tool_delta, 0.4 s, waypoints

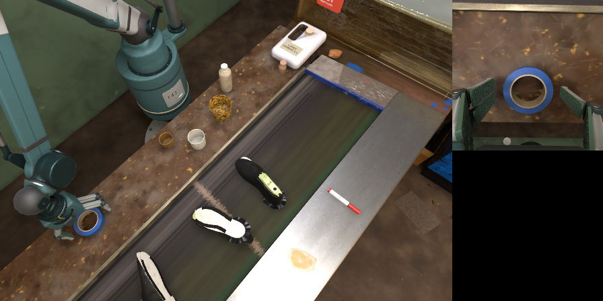R -615 1018 200, 0 100 0, -69 0 -73, 151. Camera 1040, -7 90 43, 100 8 0

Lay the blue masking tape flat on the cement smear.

R500500500500500500453
